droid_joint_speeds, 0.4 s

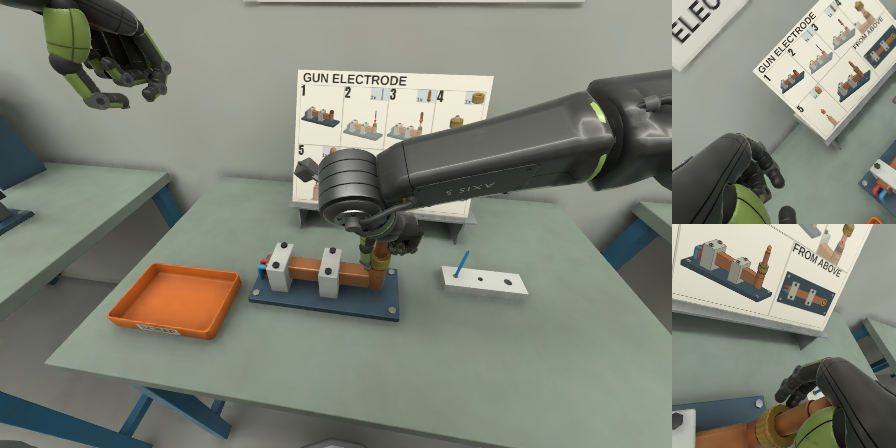R joints 121 9 -106 110 -91 96 -47, 415 -19 969, 0 0 -100, 78 -62 0, 47, tips 15 15 124, 24 77 125, 7 78 125, -10 41 66, -22 40 59. L joints 135 64 -80 101 104 -101 28, 388 301 1213, 0 0 -100, -97 25 0, 9, tips 17 -30 106, 18 -64 108, 7 -44 74, -10 -40 66, -21 -39 60. Torso joints 333. Base. Head 9 41. Camera 104 16 1309, 74 11 -66, 15 -99 0

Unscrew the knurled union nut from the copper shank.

[-0.12, -0.40, -0.16, -0.96, 0.97, 0.53, 1.39, 0.50, 0.000, 0.000, 0.000, 0.000, 0.000, 0.000, 0.000, 0.000, 0.000, 0.000, 0.000, 0.000, 0.000, 0.000, 0.000, 0.00, 0.00, 0.00, 0.01, 0.00, 0.00, 0.00, 0.90, 0.000, 0.000, 0.000, 0.000, 0.000, 0.000, 0.000, 0.000, 0.000, 0.000, 0.000, 0.000, 0.000, 0.000, 0.000, 0.002, 0.000, 0.000, 0.000, 0.00, 0.00]
